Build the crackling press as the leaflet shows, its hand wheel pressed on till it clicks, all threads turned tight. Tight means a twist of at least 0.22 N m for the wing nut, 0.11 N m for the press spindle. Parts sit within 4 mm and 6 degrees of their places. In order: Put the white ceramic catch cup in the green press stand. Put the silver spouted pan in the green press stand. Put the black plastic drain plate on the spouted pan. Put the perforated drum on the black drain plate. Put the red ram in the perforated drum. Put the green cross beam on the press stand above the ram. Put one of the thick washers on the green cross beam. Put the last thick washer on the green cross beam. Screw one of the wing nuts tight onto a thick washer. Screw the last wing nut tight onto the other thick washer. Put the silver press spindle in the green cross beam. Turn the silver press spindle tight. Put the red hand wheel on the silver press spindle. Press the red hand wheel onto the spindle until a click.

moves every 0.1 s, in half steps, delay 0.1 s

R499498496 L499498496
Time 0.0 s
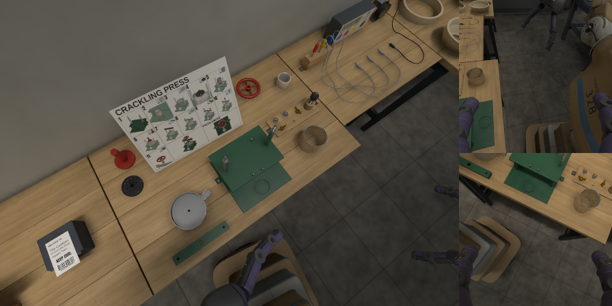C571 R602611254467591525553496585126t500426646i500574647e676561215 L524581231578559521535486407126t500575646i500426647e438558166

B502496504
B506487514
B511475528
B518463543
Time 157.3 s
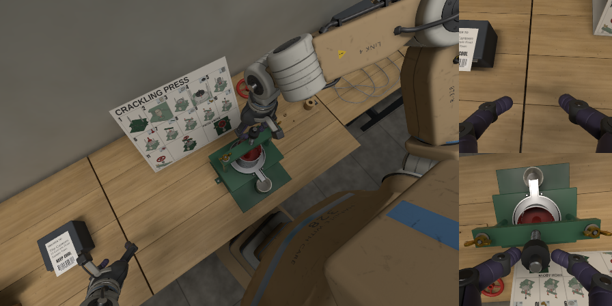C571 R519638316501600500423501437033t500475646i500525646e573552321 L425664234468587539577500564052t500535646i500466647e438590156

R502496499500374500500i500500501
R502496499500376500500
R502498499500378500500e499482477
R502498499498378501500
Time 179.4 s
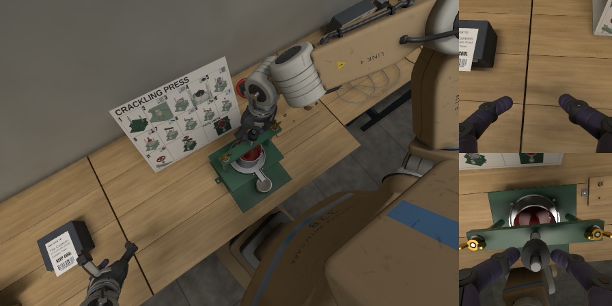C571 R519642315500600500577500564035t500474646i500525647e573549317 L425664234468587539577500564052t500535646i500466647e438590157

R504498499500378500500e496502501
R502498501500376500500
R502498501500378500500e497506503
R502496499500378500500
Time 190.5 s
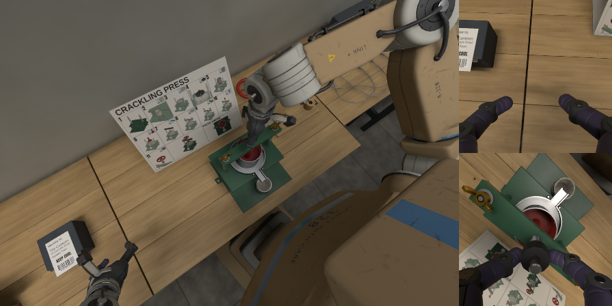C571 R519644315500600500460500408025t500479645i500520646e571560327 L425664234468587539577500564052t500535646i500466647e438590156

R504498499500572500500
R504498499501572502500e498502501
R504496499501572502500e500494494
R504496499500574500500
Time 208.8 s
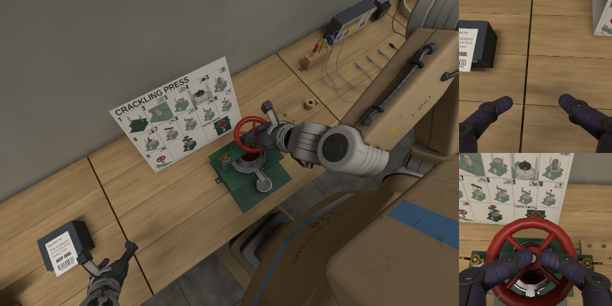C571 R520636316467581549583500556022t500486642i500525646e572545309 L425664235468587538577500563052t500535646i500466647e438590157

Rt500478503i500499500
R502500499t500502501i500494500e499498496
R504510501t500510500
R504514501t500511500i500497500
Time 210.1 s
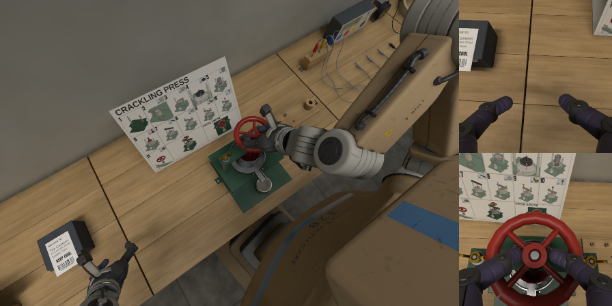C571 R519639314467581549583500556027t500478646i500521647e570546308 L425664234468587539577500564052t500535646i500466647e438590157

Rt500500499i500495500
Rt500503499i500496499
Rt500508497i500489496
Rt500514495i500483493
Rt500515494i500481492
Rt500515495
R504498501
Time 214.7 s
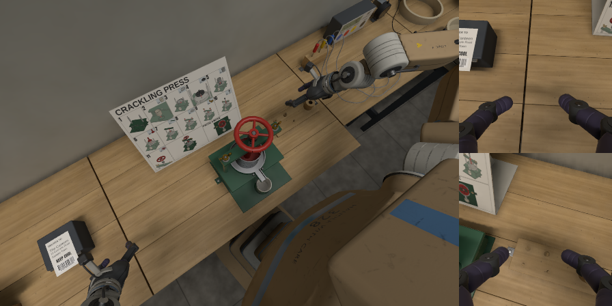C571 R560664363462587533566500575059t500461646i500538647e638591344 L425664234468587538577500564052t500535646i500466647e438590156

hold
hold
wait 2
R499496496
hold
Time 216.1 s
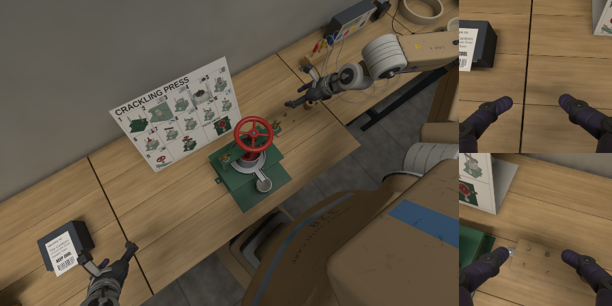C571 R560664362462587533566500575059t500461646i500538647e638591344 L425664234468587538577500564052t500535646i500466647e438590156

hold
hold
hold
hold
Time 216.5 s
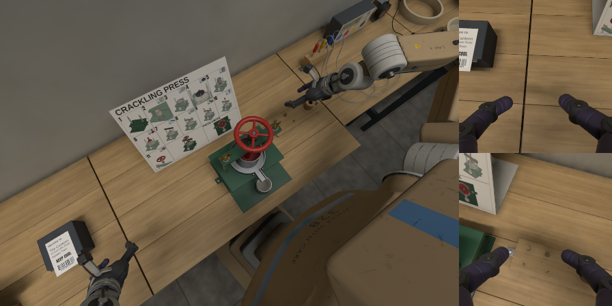C571 R560664362462587533566500575059t500461646i500538647e638591344 L425664234468587538577500564052t500535646i500466647e438590156

done
